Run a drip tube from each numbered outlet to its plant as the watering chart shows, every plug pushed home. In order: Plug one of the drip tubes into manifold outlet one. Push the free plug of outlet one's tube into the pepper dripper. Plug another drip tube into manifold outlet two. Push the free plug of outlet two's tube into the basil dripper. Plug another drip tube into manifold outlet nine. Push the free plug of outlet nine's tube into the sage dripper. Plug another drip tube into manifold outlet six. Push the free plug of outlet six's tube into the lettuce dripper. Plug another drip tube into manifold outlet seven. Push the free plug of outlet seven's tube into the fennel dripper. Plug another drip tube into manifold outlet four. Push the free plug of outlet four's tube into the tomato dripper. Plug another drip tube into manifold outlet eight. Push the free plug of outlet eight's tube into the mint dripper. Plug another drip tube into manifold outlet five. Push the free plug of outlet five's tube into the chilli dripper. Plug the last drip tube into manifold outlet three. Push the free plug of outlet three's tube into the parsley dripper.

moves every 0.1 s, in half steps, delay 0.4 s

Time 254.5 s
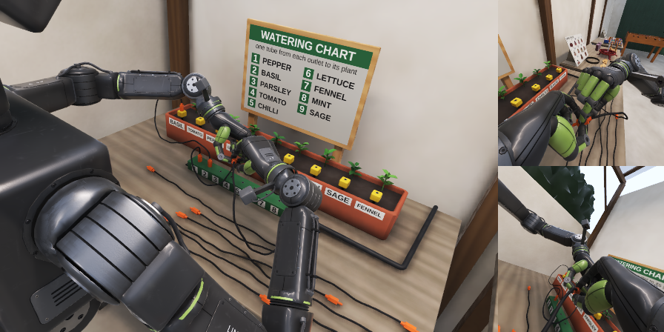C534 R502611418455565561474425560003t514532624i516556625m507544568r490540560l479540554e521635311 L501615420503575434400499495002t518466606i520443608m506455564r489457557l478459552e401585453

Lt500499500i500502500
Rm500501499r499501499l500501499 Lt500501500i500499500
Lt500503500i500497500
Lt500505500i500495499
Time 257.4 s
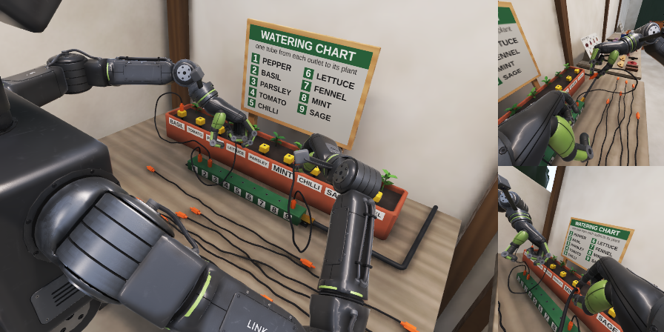C534 R544607415467579551521454586004t514532624i516555625m507545563r490543556l478542551e537616307 L499610433514586452402503478026t516482606i516425608m506457574r490460566l479461559e392574456

R560502560476528509500t502517494i502484493
R559500563476528509500t502519494i503482493 L497498499
R556502562478528509500i504481492
R555504558480526508500
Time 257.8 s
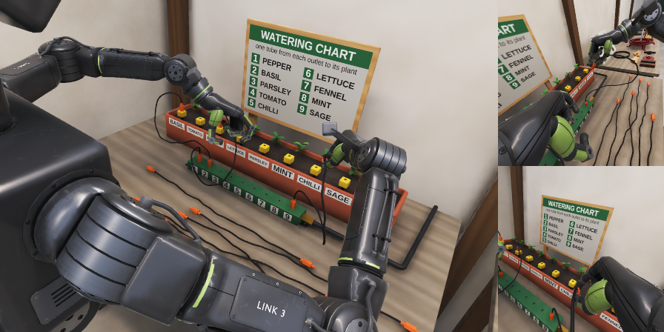C534 R561607421469585543543472586003t515532624i517555625m507545563r490543556l478542551e541609320 L498609434517590459404505472026t516482606i516425608m506457574r490460566l479461559e391571456

R549510554480524508500
R532522539485518506500
R516534524492510501500t502520493
R505544509
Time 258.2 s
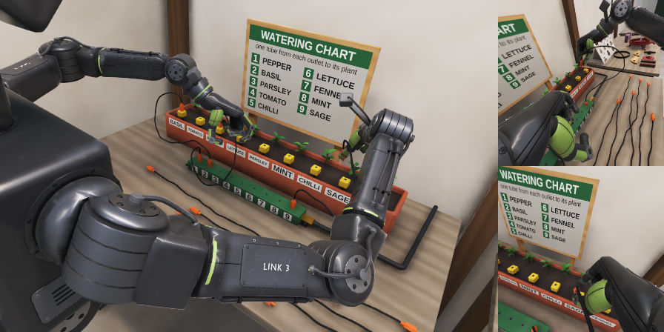C534 R575609434470589534562491578002t515533624i516555625m507545563r490543556l478542551e541598340 L498609434516590459404505473026t516482606i516425608m506457574r490460566l479461559e391571456

R499548503499502498500t502514496i503486495m500500499
R497550499t501509498i501491497
R497546499
R497534499i501490497
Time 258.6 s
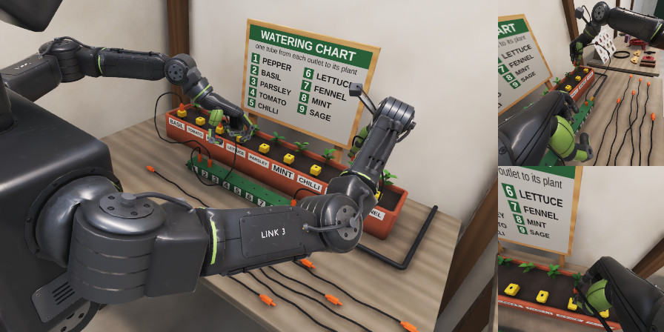C534 R582615441469591528570502571002t515533624i516555625m507545563r490543556l478542551e539593349 L498609434516589458404505473026t516482606i516425608m506457574r490460566l479461560e391571456

R496518500
R495506498
hold
Rt501511497i501489496
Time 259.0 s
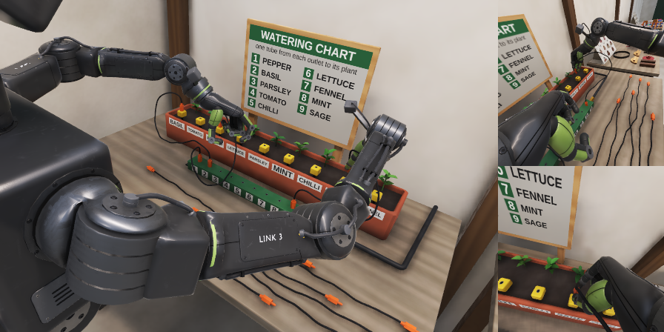C534 R582626441470591528571502571003t515532624i516556626m507545562r490543556l478542551e538598348 L498609434516590459404505473026t516482606i516425608m506457574r490460566l479461559e391571456

R497498499
hold
hold
R497496499
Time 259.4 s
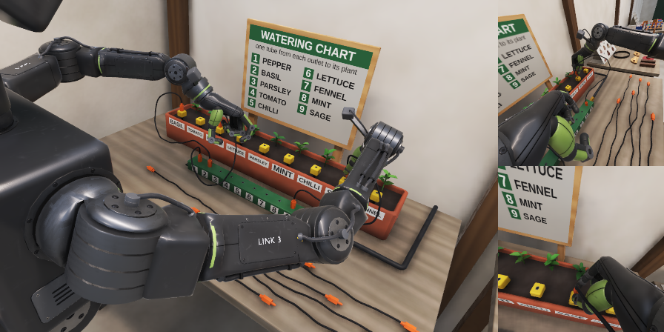C534 R582627441470591528571501571003t515532624i517556626m507545562r490543556l478542551e537599348 L498609434516589459404505473026t516482606i516425608m506457574r490460566l479461560e391571456

hold
R497496499502500506500
R499496496503500514500
R500498496505500519500
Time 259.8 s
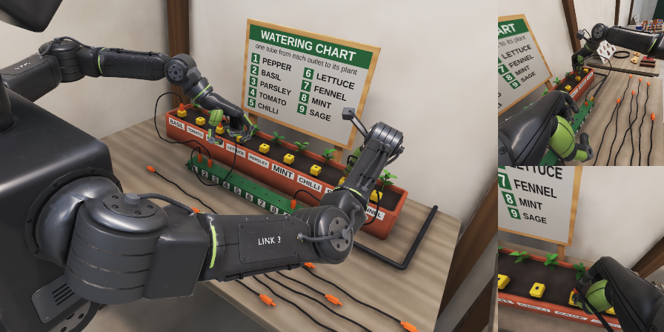C534 R582628441470591528571501571003t515532624i516556626m507545562r490543556l478542551e537599348 L498609434516589458404505473026t516482606i516425608m506457574r490460566l479461559e391571456

R502498495506500521500
R500498496504500516500
hold
hold
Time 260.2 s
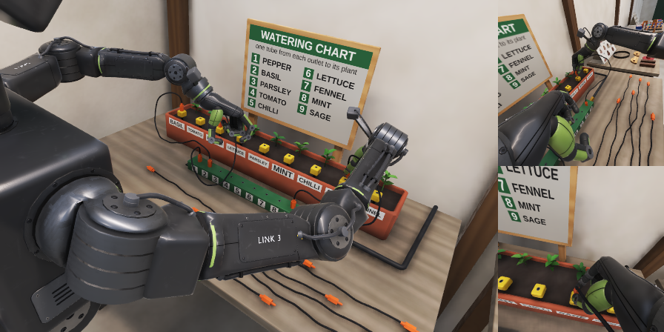C534 R582627441462587530570506571003t515532624i516556626m507545562r490543556l478542551e537597349 L498609434516589459404505473026t516482606i516425608m506457574r490460566l479461560e391571456

R497496499500500500500
hold
hold
hold
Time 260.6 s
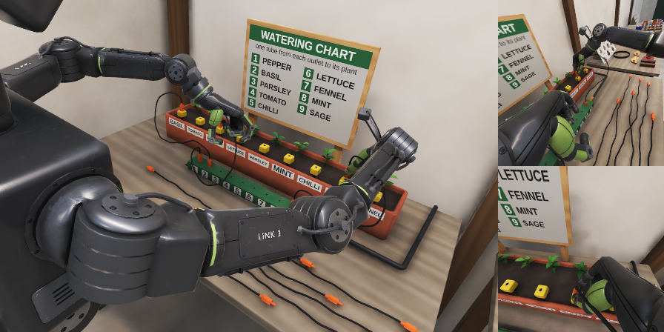C534 R582627441456584532570510571003t515532624i516556626m507545562r490543556l478542551e537595351 L498609434516589459404505473026t516482606i516425608m506457574r490460566l479461560e391571456

hold
R495496498
hold
R495496498
